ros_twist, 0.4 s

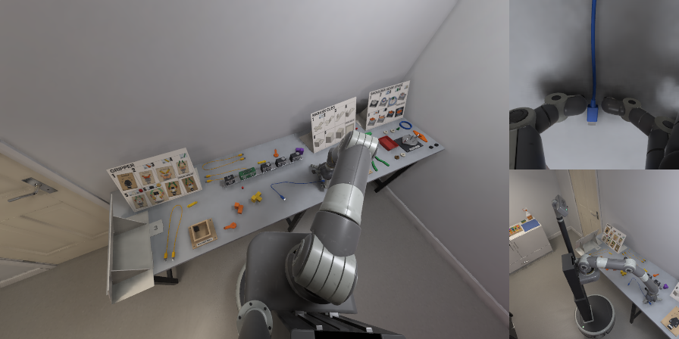R 630 -269 5, 0 0 -100, 99 13 0, 18, tips 0 -21 158, 30 125 157, 0 20 160, -30 124 157. Base. Camera 11 159 1044, 56 2 -83, 4 -100 0

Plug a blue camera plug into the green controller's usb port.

twist: {linear: {x: 0.000, y: 0.000, z: 0.000}, angular: {x: 0.00, y: 0.00, z: 0.00}}
gripper: {position: 0.008}
thumb: {thumb_x: 0.000, thumb_y: 0.012, thumb_z: 0.000}
index: {index_x: 0.000, index_y: 0.000, index_z: 0.000}
middle: {middle_x: 0.000, middle_y: -0.013, middle_z: -0.001}
ring: {ring_x: 0.000, ring_y: 0.000, ring_z: 0.000}
cmd_vel: {linear: {x: 0.000, y: 0.000}, angular: {z: 0.000}}
